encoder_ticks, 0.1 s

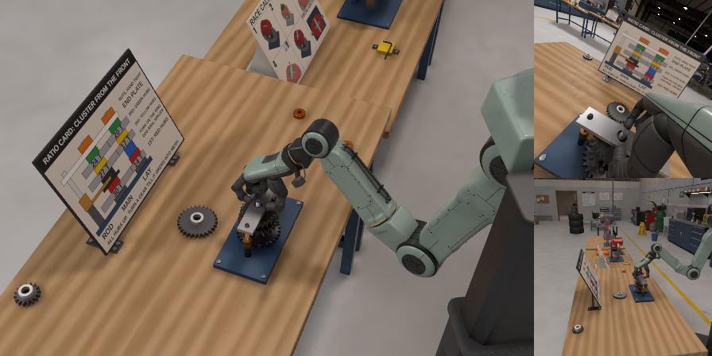R joints -48 12 117 16 -94 -5, 363 439 121, -15 8 -99, 47 88 0, 20, tips 23 29 129, 23 82 130, 8 54 75, -14 51 68. Torso joints 656. Base. Camera -743 547 1464, 66 -8 -75, -11 -99 0
1506,2183,3378,2236,982,1993,20,23,29,129,23,82,130,8,54,75,-14,51,68,656,0,0,2048

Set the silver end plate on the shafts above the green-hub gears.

1506,2182,3377,2236,984,1992,5,23,33,128,23,78,129,8,54,75,-13,51,68,655,0,0,2048
